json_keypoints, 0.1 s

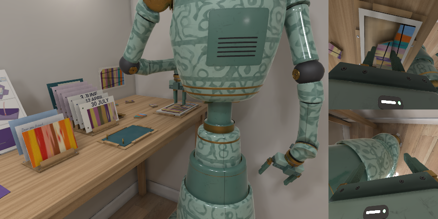R -11 -253 568, 38 31 -87, -15 -91 -39, 110. L 313 139 838, 0 0 -100, -59 -81 0, 41. Base. Camera -863 228 1139, 96 0 -28, -1 -100 -2
{"right": {"points": [-56.8, -290.7, 672.0, -1.3, -194.0, 593.3, -20.4, -312.0, 542.2]}, "left": {"points": [313.3, 138.4, 957.6, 295.5, 114.0, 837.5, 331.3, 163.5, 837.7]}, "base": [0.0, 0.0, 0.000]}

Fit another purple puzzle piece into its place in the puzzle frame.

{"right": {"points": [-56.7, -290.6, 672.1, -1.2, -193.9, 593.4, -20.3, -311.9, 542.3]}, "left": {"points": [312.1, 137.7, 950.3, 295.9, 115.2, 830.2, 328.5, 161.1, 830.4]}, "base": [0.2, 0.0, -0.001]}
